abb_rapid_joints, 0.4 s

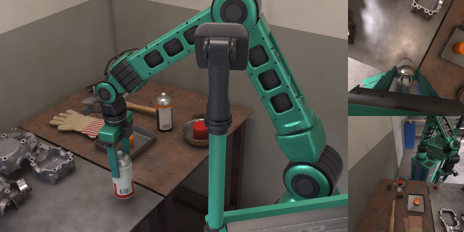R joints -48 25 19 108 13 48 -5, 527 423 134, 1 0 -100, 87 -49 1, 65. Camera -549 414 977, 84 -13 -53, -17 -99 -3
MoveAbsJ [-48.4,24.5,18.8,107.8,13.1,47.6,-5.0], vmax, fine, tool0;
g_MoveTo 65.2;

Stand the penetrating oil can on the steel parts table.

MoveAbsJ [-50.6,27.4,19.7,108.0,14.2,44.7,-2.7], vmax, fine, tool0;
g_MoveTo 83.2;
